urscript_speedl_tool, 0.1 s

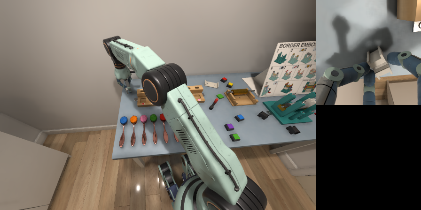R -199 475 505, 0 100 0, -52 0 -86, 20, tips 0 -6 145, 35 20 146, -6 5 146. Base. Camera 507, 0 80 60, 100 0 0

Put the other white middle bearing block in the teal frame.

speedl(in_tool([0.000, 0.000, 0.000, 0.00, 0.00, 0.00]), a=5)
rq_move(225)
set_thumb([0.000, -0.013, 0.017])
set_index([-0.018, -0.007, 0.000])
set_middle([-0.010, 0.006, 0.014])
set_base([0.000, 0.000, 0.00])
